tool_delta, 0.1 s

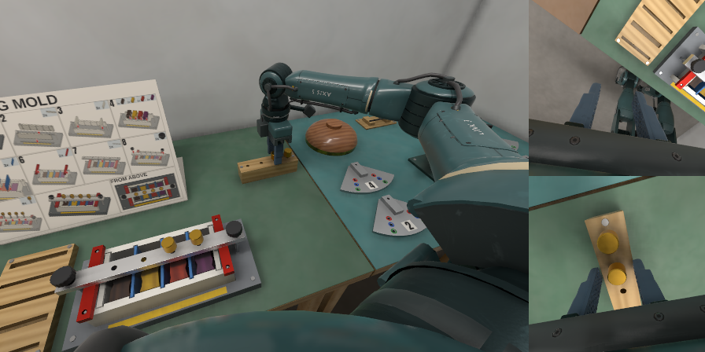R 29 407 510, 1 100 0, 32 -1 -95, 42. L -422 228 4, 0 100 0, 75 0 66, 42. Base. Camera 470, 0 69 72, 100 0 0

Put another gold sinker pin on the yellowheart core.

R500500500500500500460 L500500500 B500500500
